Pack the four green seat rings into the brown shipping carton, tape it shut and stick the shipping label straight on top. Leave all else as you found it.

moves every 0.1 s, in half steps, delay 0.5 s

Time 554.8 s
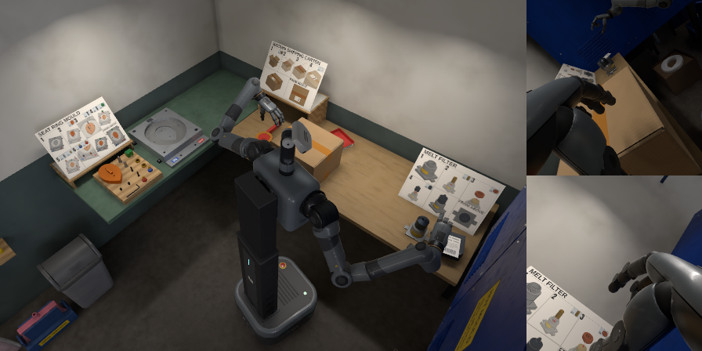C549 R688851480549553570528415545044t517504624i527586625m506544575r487540567e576874434 L505850654517597486426523564096t517514621i529393623m506392624r482391620e440835607

R516570486t499500500
R513578493500504500500t500508500i499490499m500500497r500500498
R510582501t500501500i500497500m500500499r500500499
R507588505t500505500i500497500
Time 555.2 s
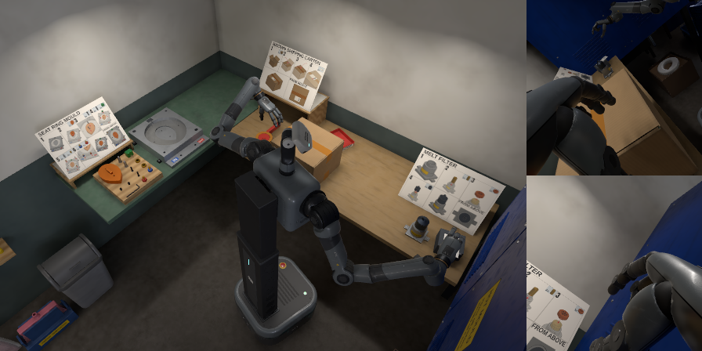C549 R699859465560549563533413537039t517507624i527582625m506544575r487540567e579874436 L503850655517597485428523566096t517514621i529393623m506392624r482391620e439833607

R507586507m500500501r500500501
R507586507t500503500i500497500m500500501
R507586505t500504500
R506580505t500505500
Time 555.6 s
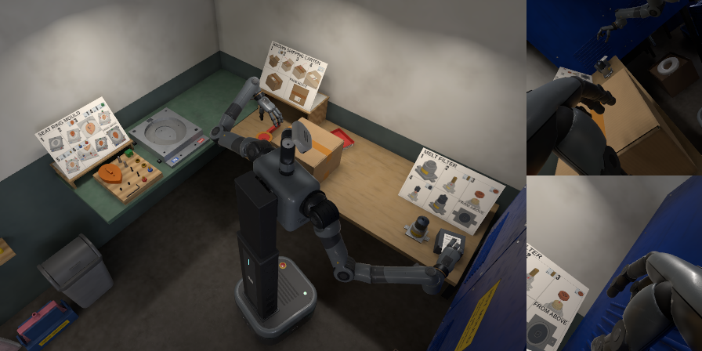C549 R702875462562549562534413534031t517512624i526575625m506544574r487540566e581876441 L503850655517597485428523566096t517514621i529393623m506392624r482391620e440833607

R504550502t500505500
Rt500504499i500496499r500500499
Rt500508498i499492498m500500497r500500497
Rt500501500i500501500m500500501r500500501
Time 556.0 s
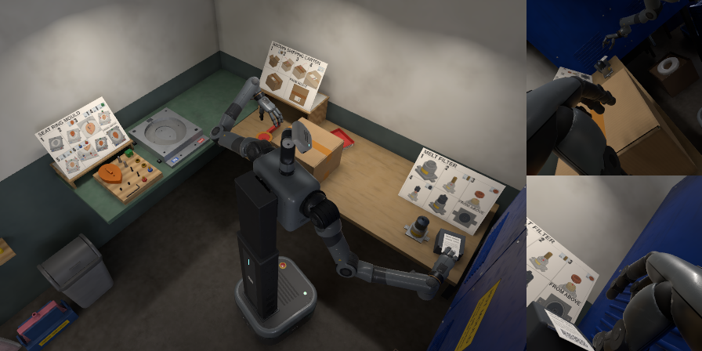C549 R704894464562548562534412534027t517515624i526573625m506544574r487540567e584877446 L503850655517597485428523566096t517514621i529393623m506392624r482391620e440833607

Rm500500501r500500501
hold
R505502507
R514504516
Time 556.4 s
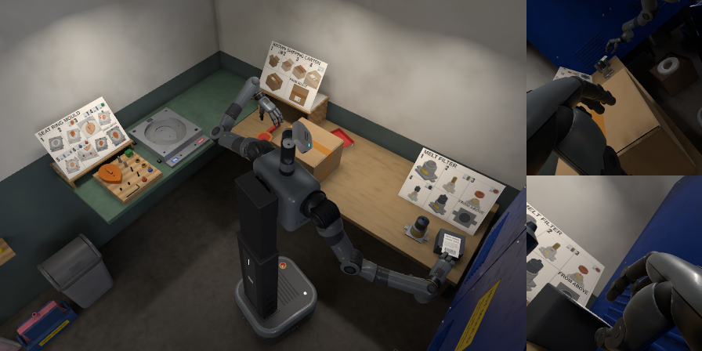C549 R705903464562548562534413534020t517520624i526570624m506544575r487540566e589875449 L504850655517597485428523566096t517514621i529393623m506392624r482391620e440833607

R522504523
R523504525
R523504525
R524502523
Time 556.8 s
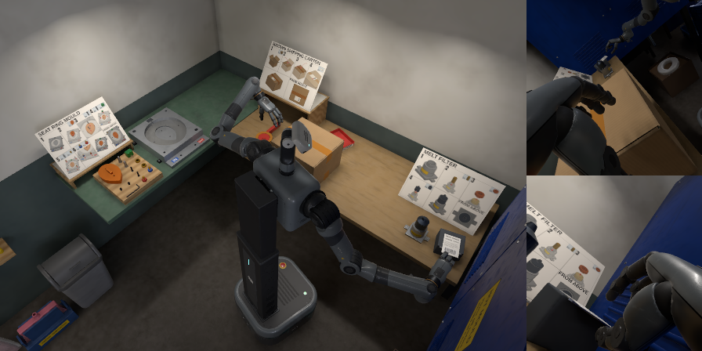C549 R705903464562549561535413534021t517521624i526572625m506544575r487540567e589875448 L503850655517597485428523566096t517514621i529393623m506392624r482391620e440833607

R524502523
R524504523
R518504518500500500500
hold
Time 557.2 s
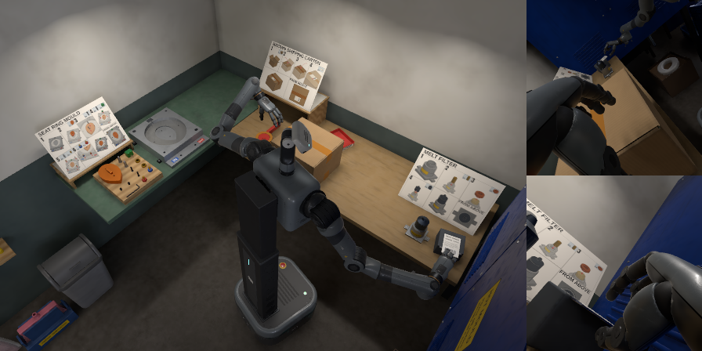C549 R708904469562549562534413534021t517521624i526572625m506544575r487540567e593873451 L503851655517597485428523566096t517514621i529393623m506392624r482391620e440833607

R500500502
hold
Rt500506500i500496500
hold
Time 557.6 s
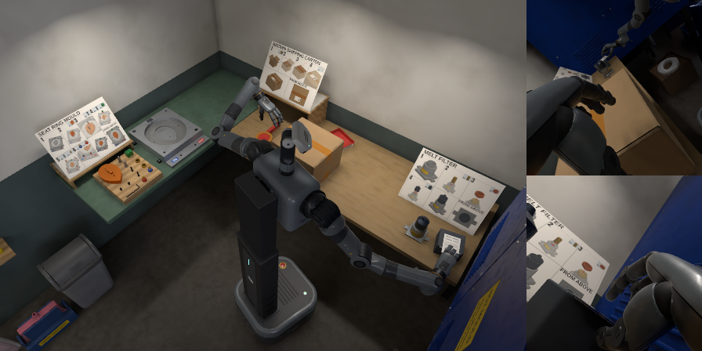C549 R714905474562549562534413534021t517521624i526572625m506544575r487540567e599870453 L503850655517597485428523566096t517514621i529393623m506392624r482391620e440833607

Rt500506500i500496500
Rt500505500i500496500
Rt500504500i500496500
Rt500505500i500496500
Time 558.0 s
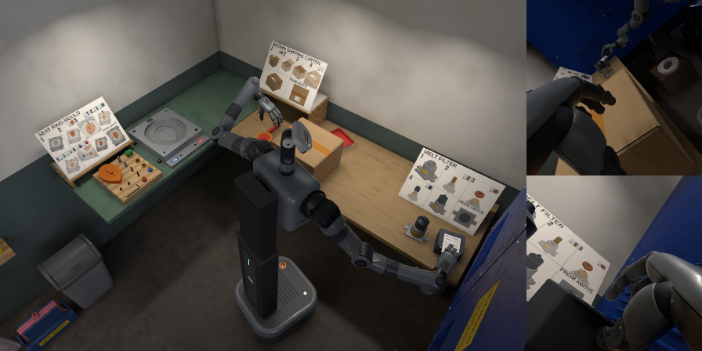C549 R714905475562549562534413534021t517521624i526572625m506544575r487540567e600869454 L503850655517597485428523566096t517514621i529393623m506392624r482391620e440833607

Rt500505500i500496500
Rt500505500i500496500
Rt500505500i500495500
Rt500505500i500495500
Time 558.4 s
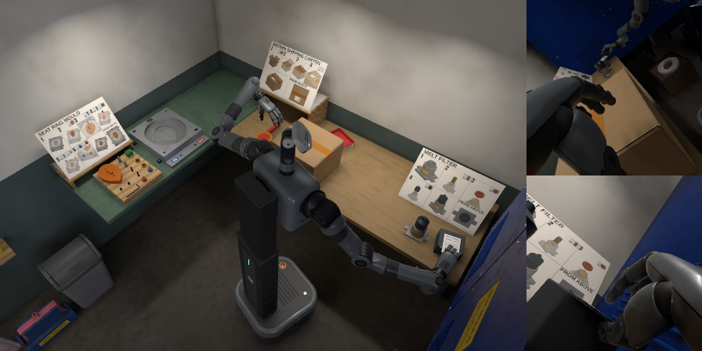C549 R715905475562549562534413534012t517527624i525568625m506544575r487540567e600869454 L503851655517597485428523566096t517514621i529393623m506392624r482391620e440833607

Rt500505500i500495500
Rt500505500i500495500
Rt500505500i500495500
Ri500495500
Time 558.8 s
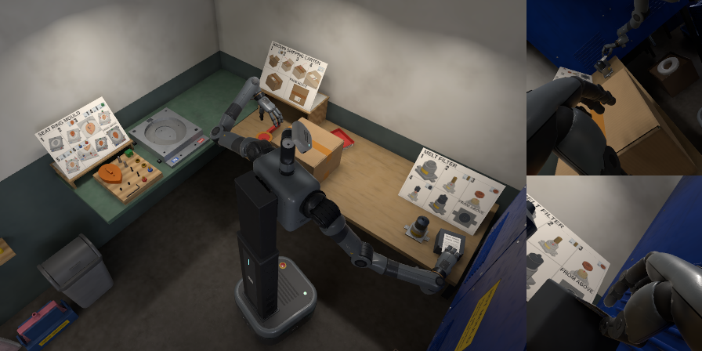C549 R715905475562549562534413534003t517533624i525562625m506544575r487540567e600869454 L503851655517597485428523566096t517514621i529393623m506392624r482391620e440833607

hold
Rt500505498i500495498m500500499r500500499
Rt500509496i499492496m500500497r500500497
Rt501511495i499490495
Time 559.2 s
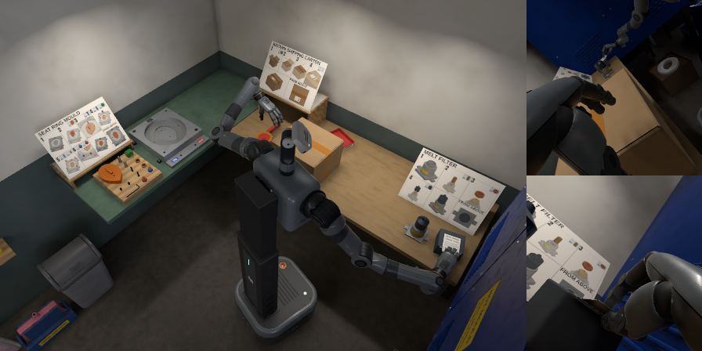C549 R715905475562549562534413534000t517538624i524557625m506544575r487540567e600869454 L503850655517597485428523566096t517514621i529393623m506392624r482391620e440833607

Rt501510496m500500497r500500497
R499494494m500500497r500500497
R495484487m500500497r500500497
R492474481i499490496m500500497r500500497
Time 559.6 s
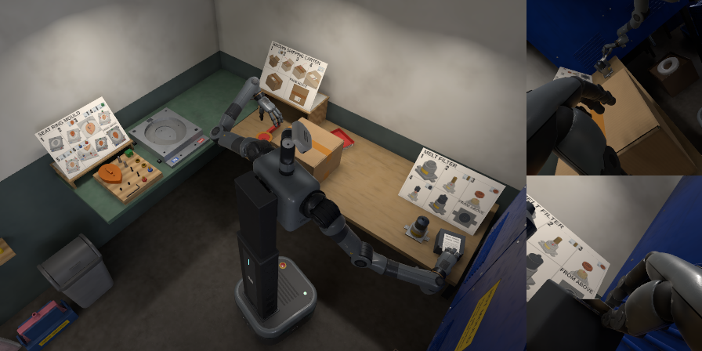C549 R714905475562549562534413534000t517540624i524555626m506544575r487540567e600869454 L503850655517597485428523566096t517514621i529393623m506392624r482391620e440833607

R490470481t502507498m500500497r500500497
R492462485t502505499i499493497m500500497e476514481
R493452489t502503499i500494498m500500497r500501497e474512481
R495436491m500500497e476510483
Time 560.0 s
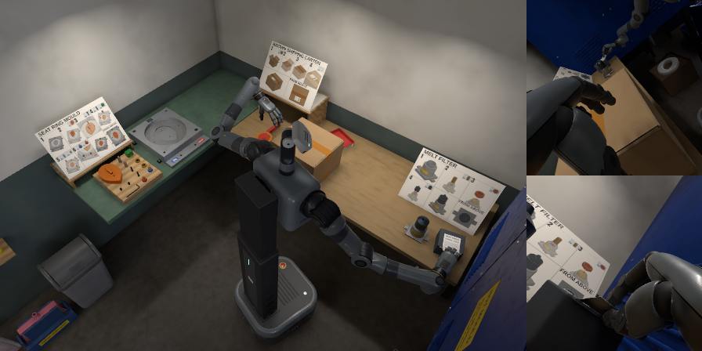C549 R715904475562549562534413534000t517542623i524554625m506544571r487540563e600869454 L503851655517597485428523566096t517514621i529393623m506392624r482391620e439833607

R494424495t502504499e478506483
R496416498m500501498r500501499e484504482 L498502500
R498414498t502505499r500502499e488500481
R498414496t502506498e493496477
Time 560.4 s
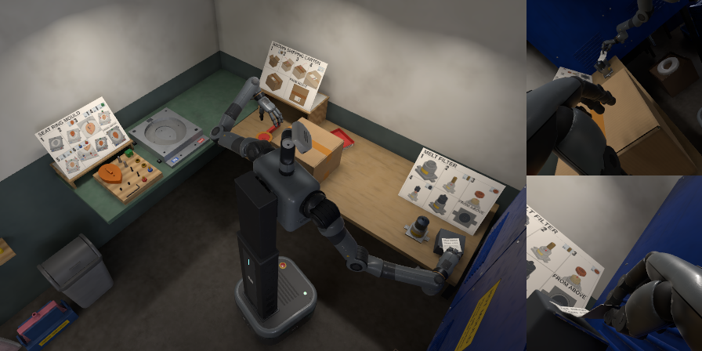C549 R713898471562549561535413534000t516544623i524553624m506544568r487540559e595872451 L503850655517597485428523566096t517514621i529393623m506392624r482391620e440833607

R496414496i499493497
R497416494
R497416494i499492497
R498436496t503507498
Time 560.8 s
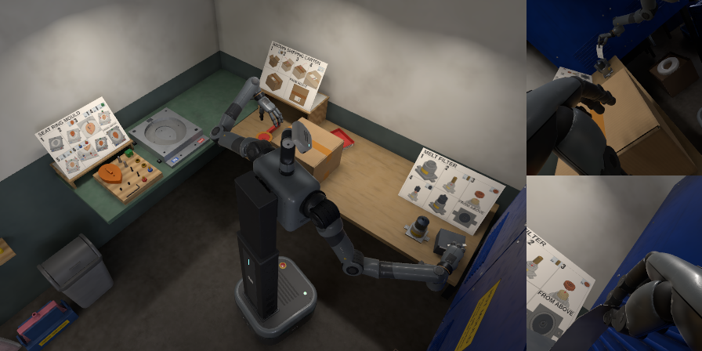C549 R712880470562549561535413535000t516543623i524553624m506545564r487542557e590874447 L503851655517597485428523566096t517514621i529393623m506392624r482391620e440833607

R500468498
L502500500
R500500500
Ri499491496
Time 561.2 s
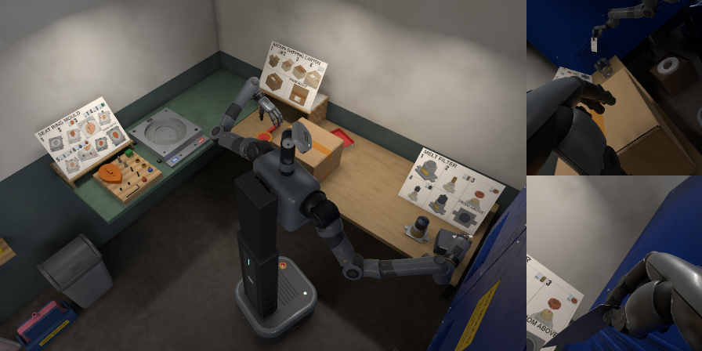C549 R711861468562549561535413535000t516543623i524553624m506545564r486543556e589872442 L503851655517597485428523566096t517514621i529393623m506392624r482391620e439833607

hold
Rt503508497 B496500503
B485500511
B470499523
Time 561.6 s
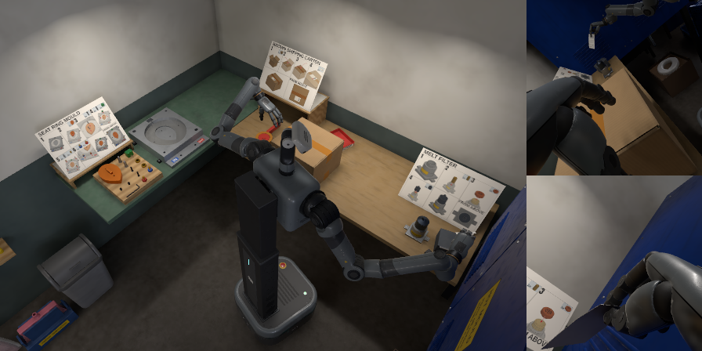C549 R711855468562549561535413535000t516543623i524553624m506545564r486543556e590871439 L503851655517597485428523566096t517514621i529393623m506392624r482391620e440833607

R490494497 L489496495 B456499534
B448498539
R491492495 B445498540
B449498537
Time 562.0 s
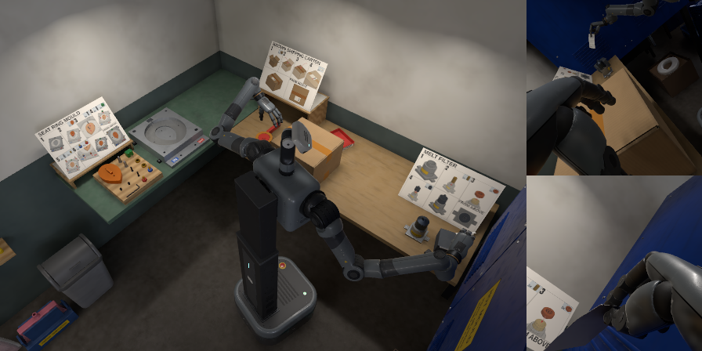C549 R711855468562549562535413535000t516543623i524553624m506545564r486543556e589871439 L503851655517597485428523566096t517514621i529393623m506392624r482391620e439833607

L506500501 B458499529
B471499519
R508506501 L511502505 B486500508
hold
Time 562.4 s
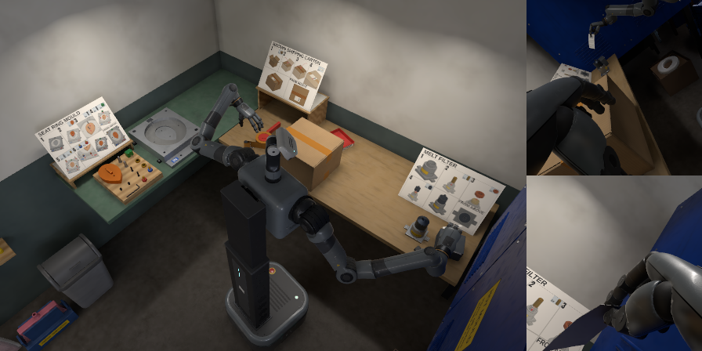C549 R697854478555549568530413538000t516543623i524553624m506545564r486543556e581871437 L470851641519597487422523558096t517514621i529393623m506392624r482391620e417833590

hold
hold
hold
L494498495500500500500
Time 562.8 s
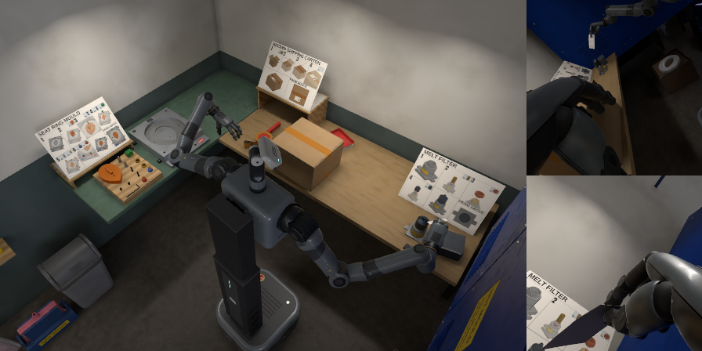C549 R685854483549548572527412540000t516543623i524553624m506545564r486543556e573871433 L446850626520597489417523551096t517514621i529393623m506392624r482391620e394834569

hold
hold
hold
hold
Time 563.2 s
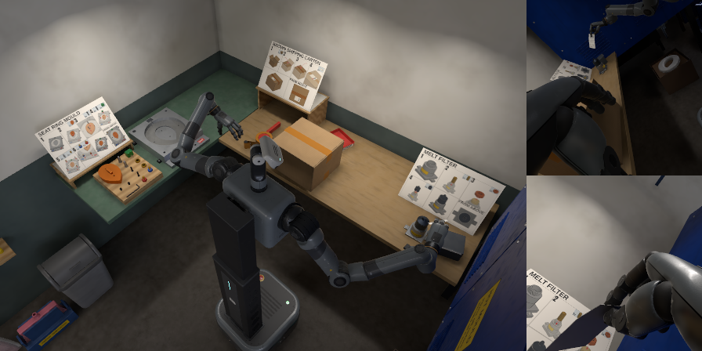C549 R687855483550549572528413540000t516543623i524553624m506545564r486543556e572871432 L448851628519597488417523552096t517514621i529393623m506392624r482391620e394833569

hold
Lt514494502i501495498m500498500
Lt545464499i502484492m500490498r499494498
Lt561433483i503475485m500475493r499486494
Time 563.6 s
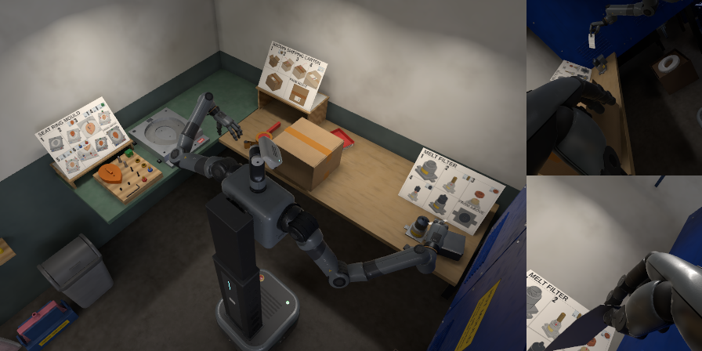C549 R686855483550549572528413540000t516543623i524553624m506545564r486543556e572871432 L447851627519597488417523551096t517514621i529393623m506392624r482391620e394833569

Rt504508497i499491496 Lt545410463i503471478m500468487r497473485
Lt505413453i502480482m500467481r497475483
Lt483442467m500482487r498483487
Lm500490491r499490491
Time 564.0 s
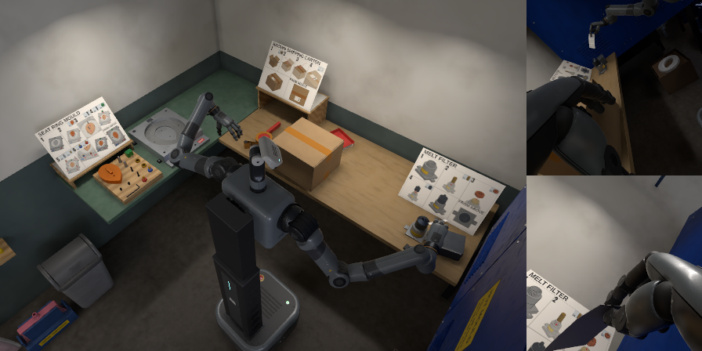C549 R686855483550549572527413540000t516543623i524553624m506545564r486543556e572871432 L447851627519597488417523551096t524512622i529390622m506391624r482391620e393833569

Rt503507497i499492496 Lt490492497i500497496m500496495r499494494
R498500504t504507497i499491496 L504500502t492495498r500496495
R473492527500494502500 L523500509500502500500m500498498e499474510
R443484558497488506500 L548500518500504500500t497498499r500499499e505460525
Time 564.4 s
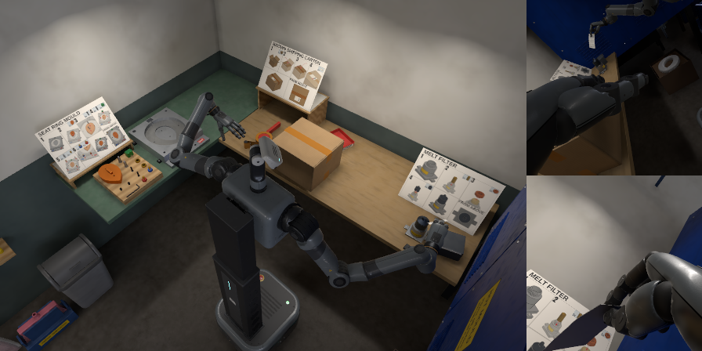C549 R686855483550549572528413540000t517543623i524553624m506545564r486543556e572871432 L447851627519597488417523551050t583427590i533362602m506358612r479367608e393833569

R427480572497486506500 L560502523502506502500e516466536
R425482576497486506500 L562502525502506500500e522476537
R427482574497484506500 L562502525500506500500
R427480572497484506500 L562500523500506500500
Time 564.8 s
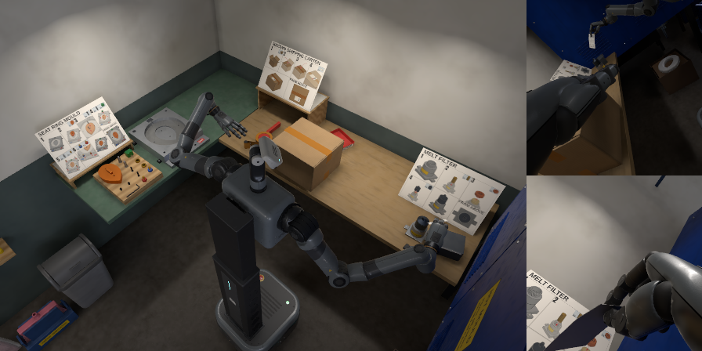C549 R685855484549549572528413540000t517543622i524552624m506545564r486543556e572871432 L448851628519597488417523551028t561398574i533361601m506348602r478357598e394833569

R427482572497484508500 L564500523502504500500
R427480574497484506500 L564500523502504500500t499500500
R427480574497486506500 L564502523502506500500
R427482574497486506500 L564502523502506498500t498500500
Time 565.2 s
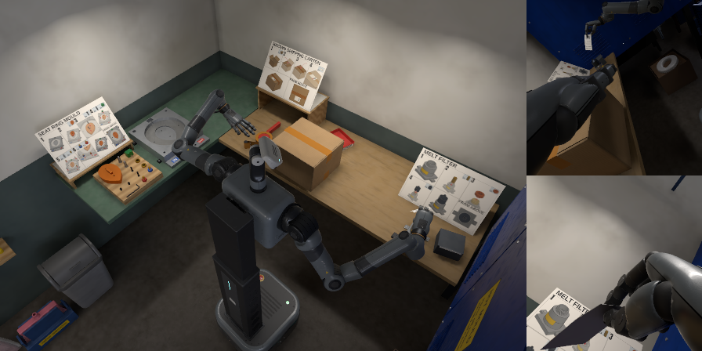C549 R670851499539552576527415545000t517543622i524552624m506545564r486543556e566874430 L461851632518598487420522555027t560397574i533361601m506347601r478356597e397826576

R427482574497484506500 L562502523502504498500
R427480574497484506500 L564502523502504500500
R427482572497486506500 L564500523502506500500
R427484572497486506500 L564500523502506500500t500499500
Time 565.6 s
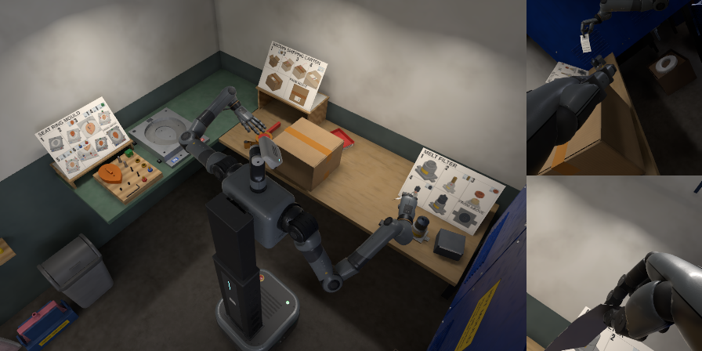C549 R654847516528556578525417550000t517543622i524552624m506545564r486543556e563875429 L475851637516598487422521558027t559397574i533361601m506347601r478356597e404822585

R427484572497486506500 L564502523502506500500
R428486570497486506500 L562502521502506500500
R428488570497488506500 L562502521502504500500
R428488568497488506500e501512548 L560502521502504500500t500501500
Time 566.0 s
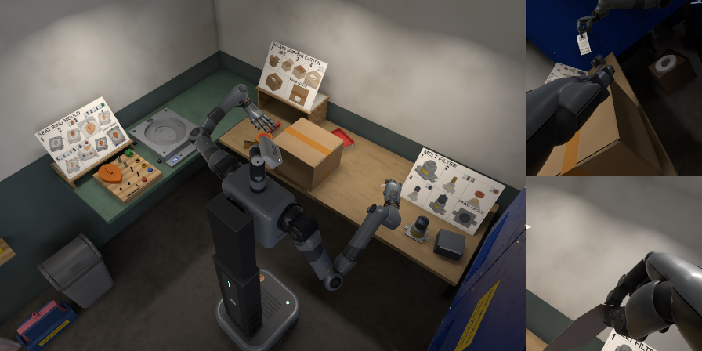C549 R639843530518558579524419554000t517543622i524552624m506545564r486543556e564875431 L486852642516598487424520561027t558397574i533361601m506347601r478356597e415824594

R428490568497488506500 L539500514
R426490568500488504500 Lt500500501
R426492566500490504500 L500500500
R424492566498490504500
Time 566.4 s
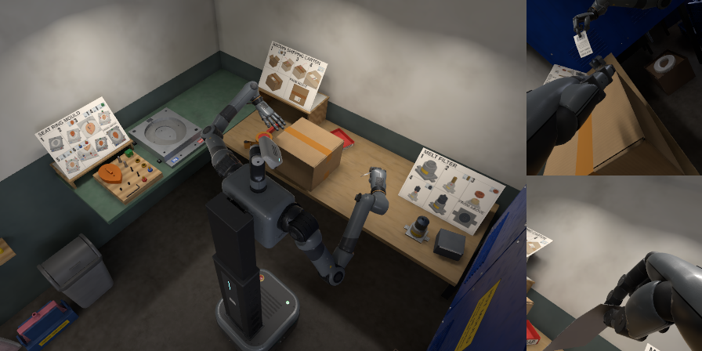C549 R621840548506561579521422559000t517543622i524552624m506545564r486543556e566876437 L502852647514598487427519565026t558397574i533361601m506347601r478356597e430827601

R426494566498490504500
R430496567500492504500e483506558 L500500500
R430498567500492504500e477506560
R428498564498490504500e484502557
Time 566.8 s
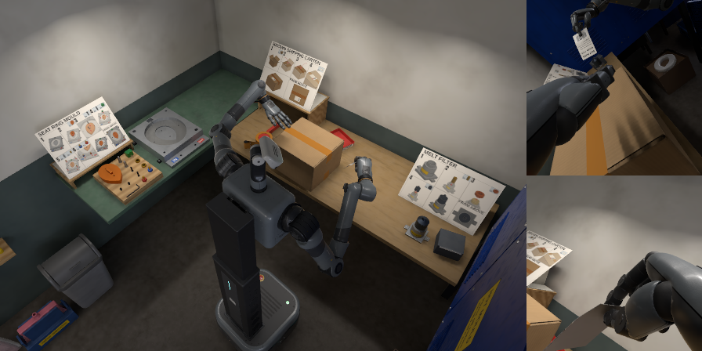C549 R606838563497562578519424562000t517543622i524552624m506545564r486543556e566878447 L509852650514598487428519567027t558397574i533361601m506347601r478356597e439827604

R426498564498490504500e503492543
R426498564500492504500e518484534
R428498564500492504500e520482536
R430498565498492504500e522480541
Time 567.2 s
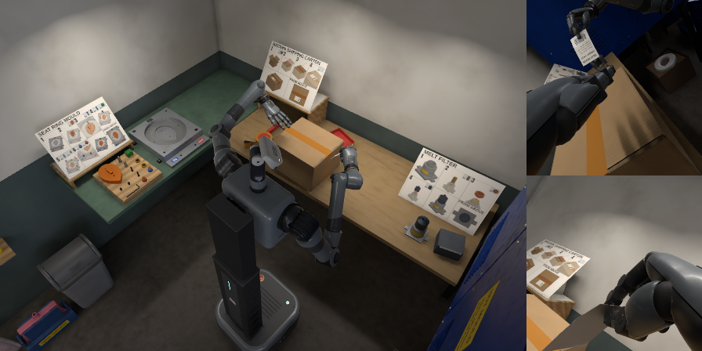C549 R590837578490563577517425564000t517543622i524552624m506545564r486543556e564879459 L509852650514598487428519567027t558397574i533361601m506347601r478356597e439828604

R428498564498492504500e521476545
R428498564500492504500e515474548
R426496564500490504500e516470550
R426496564500490504500e522462553
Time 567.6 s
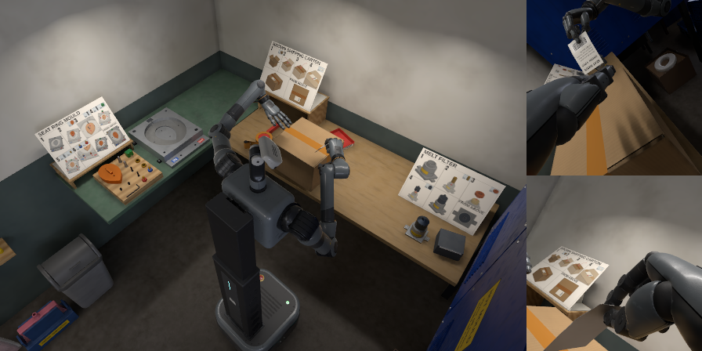C549 R573837592483564575515427566000t517543622i524552624m506545564r486543556e564878469 L508852650514598487428519567027t558397574i533361601m506347601r478356597e439827604

R428498564500492504500e524456553
R433498561500492504500e520454553
R457498539500494502500e510470535
R484498514e502488514
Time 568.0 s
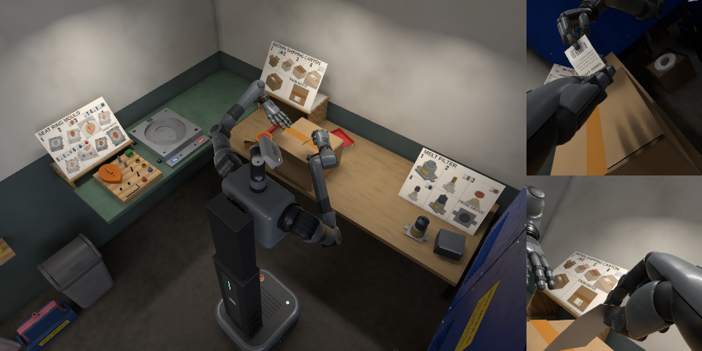C549 R558836607476565572513428568000t517543622i524552624m506545564r486543556e569873479 L509852650514598487428519567027t558397574i533361601m506347601r478356597e439827604

hold
hold
hold
hold
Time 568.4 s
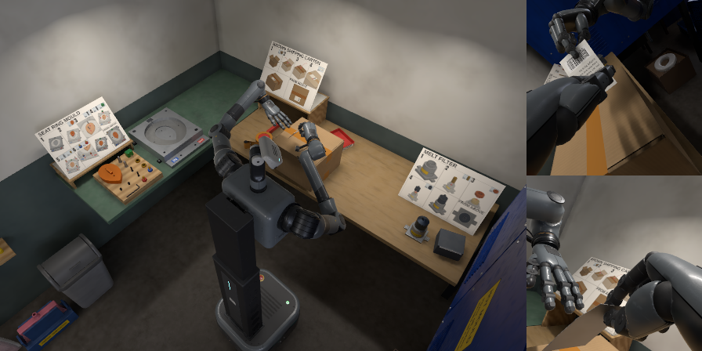C549 R543836620470565570510429570000t517543622i524552624m506545564r486543556e573864491 L509852650514598487428519567027t558397574i533361601m506347601r478356597e439827604

R498526500502496500500
R498548498506494501500
R500552496506496501500
R498542496
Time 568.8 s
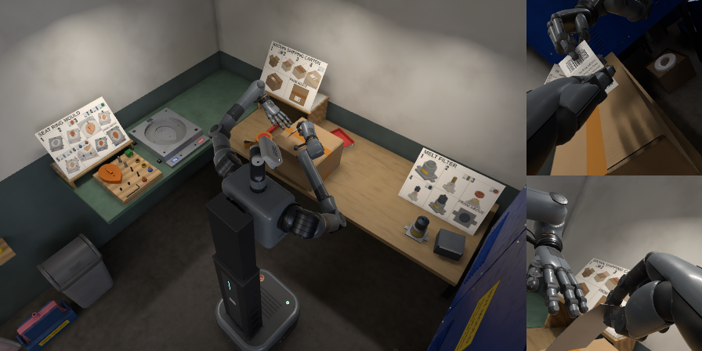C549 R542836621470565570510429570000t517543622i524552624m506545564r486543556e574862493 L509852650514598487428519567027t558397574i533361601m506347601r478356597e439827604

R498536500
R500534500500498500500
R502532498
R507530495
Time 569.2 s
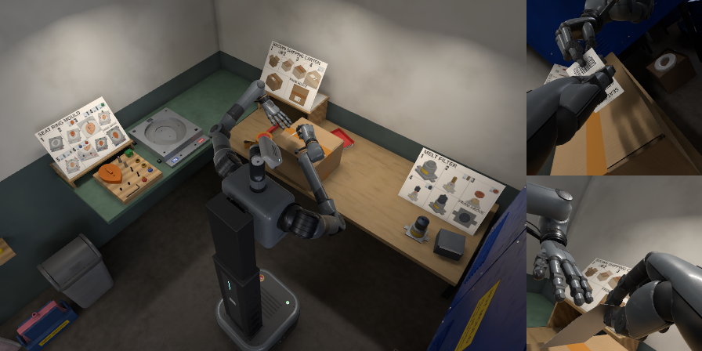C549 R542842621468563571508427568000t517543622i524552624m506545564r486543556e573864490 L509852650514598487428519567027t558397574i533361601m506347601r478356597e439827604

R509526489
R514520485
R516520486
R515522488
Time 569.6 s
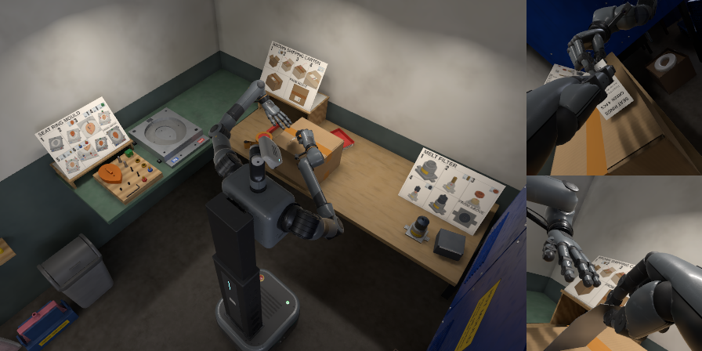C549 R541850620467562571507427568000t517543622i524552624m506545564r486543556e571867488 L508852650514598487428519567027t558397574i533361601m506347601r478356597e439827604

R511522489
R511524489
R511526489
R509526491
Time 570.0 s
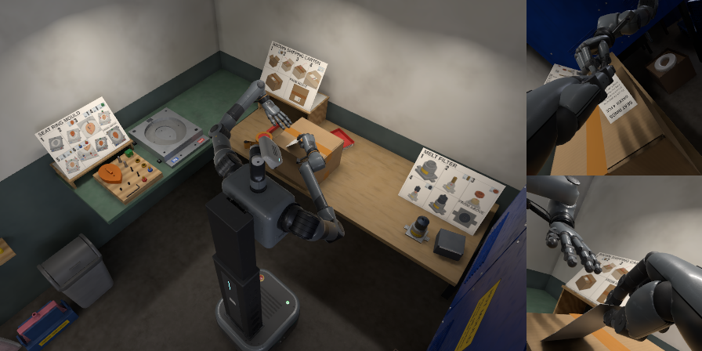C549 R544855618467562571507427568000t517543622i524552624m506545564r486543556e572869484 L509852650514598487428519567027t558397574i533361601m506347601r478356597e439827604

R507526493
R507526493
R504518496
hold
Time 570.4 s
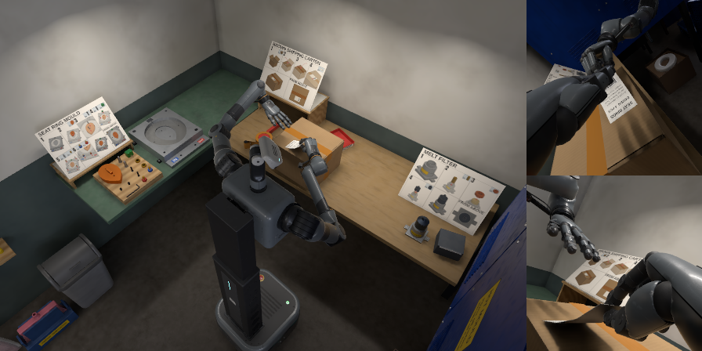C549 R547861616467562571508427568000t517543622i524552624m506545564r486543556e573870480 L509852650514598487428519567027t558397574i533361601m506347601r478356597e439827604

R500498500
hold
hold
hold
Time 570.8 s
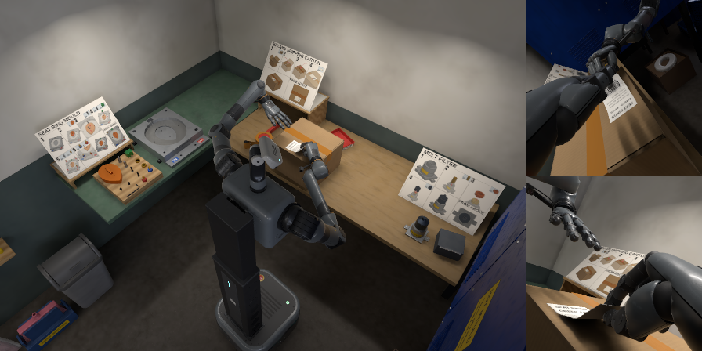C549 R548866614467562571507427568000t517543622i524552624m506545564r486543556e573871477 L509852650514598487428519567027t558397574i533361601m506347601r478356597e439827604

L507532489
L515564478e483522490
L517578474500498500500
L515572476
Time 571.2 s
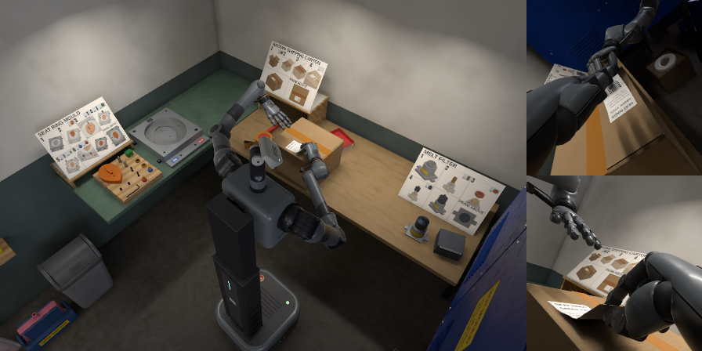C549 R548867614467562571507427568000t517543622i524552624m506545564r486543556e573871477 L509852650514598487428519567027t558397574i533361601m506347601r478356597e439827604

L513566477
L510556483500498500500
L507546491
L502540496
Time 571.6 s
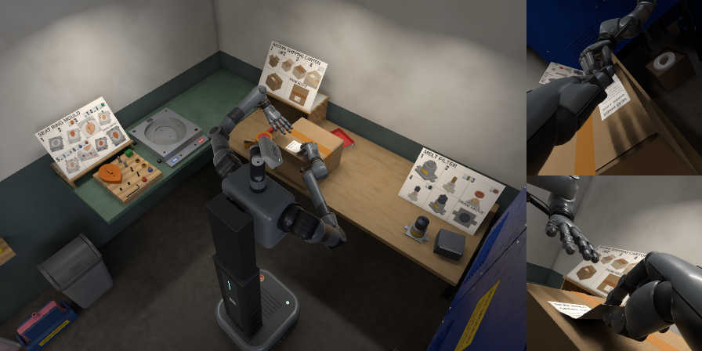C549 R548867614467562571507427568000t517543622i524552624m506545564r486543556e573871477 L511861647514598487428519566027t558397574i533360601m506347601r478356597e437830603

L502536498
L502532498
L500524498i500498497
hold
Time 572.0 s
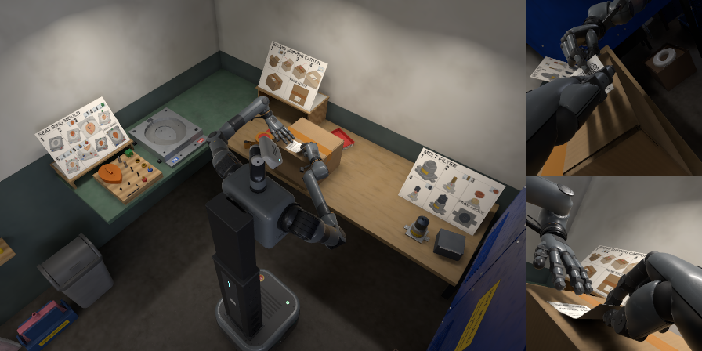C549 R548866614467562571507427568000t517543622i524552624m506545564r486543556e573871477 L513873643514598487427519565027t558397574i533360601m506347601r478356597e435836600

Li500499498
R502500500 L502514498m500504504
Rt505511497i499488495 L502512498i500500499m500504505
Rt506520493i499480490m500500501r500499501 Li500500499m500505506r500502502
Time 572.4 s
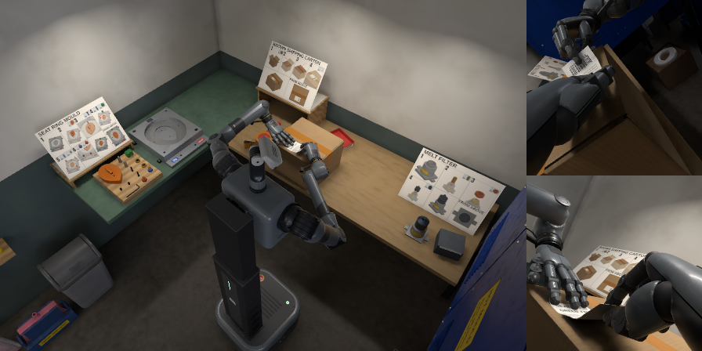C549 R548866614467562571507427568000t517543622i524552624m506545564r486543556e573871477 L513880642516598487427521565030t558397574i533357597m506345599r478355596e436839599

Rt505518493i499481491 L502508500i500501499r500502503
R502498504t501506497i499493497m500499500r500500501 Li500500499m500506507
R503494510t500498500i500501500m500500499r500501499 Li500501499m500506507r500502503
R505490513t500497500i500502500 Li500500497m500507507
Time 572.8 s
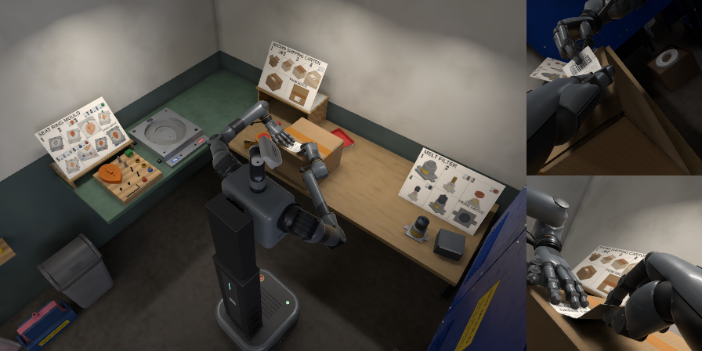C549 R548866614467562571507427568000t517543622i524552624m506545564r486543556e573871477 L514881642517597486427522565030t558397574i533356596m506344598r478355595e436840599

R505492513t500497500i500503500 Li500499497m500507507r500503503
Rt500497500i500503500 L498512500i500498495m500507508
R504500502t500493500i501506500m500500502r500499502 Li500500498m500506507r500502502
R513500491t500487500i501509501m500499506r500498506 Li500501502
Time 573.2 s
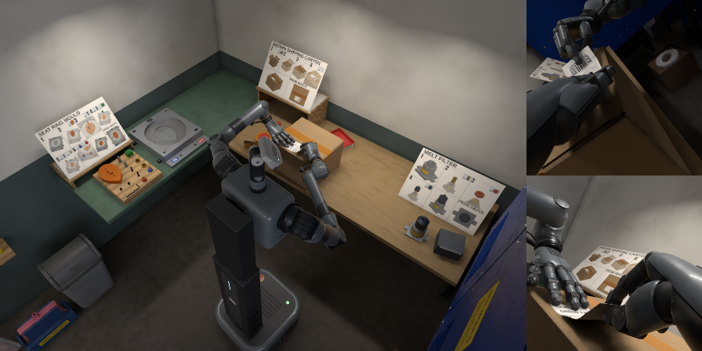C549 R548866614467562571507427568000t516543623i524552624m506545564r486543557e573871477 L514881642517597486427522565030t558397574i533357596m506345599r478355596e436840599

R524498481t500485500i501509501m500498507r500497506 Li500502504m500508509
R531492471m500499507r500498507 Li500500502r500503503
R538484466t500497500m500500506r500499505 Li500499500m500509510
R542468463t500496501i500506500r500500504 Li500501502m500510511
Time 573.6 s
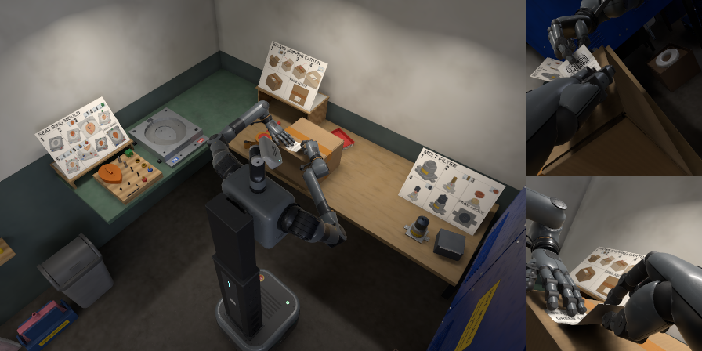C549 R548864616467562571507427568000t517540623i524555624m506545564r486543556e574870479 L514881642517598486427522565030t558397574i534356593m506345599r478355597e436840599

R544452463t500500501i500503500 L500510500r500503503
R545438461t500494501i501508500 L507506493m500510511
R547428461t500499500i500502500 L514502485i500501500m500510511
R547424459t500494500i500507500 L523504478i500501501
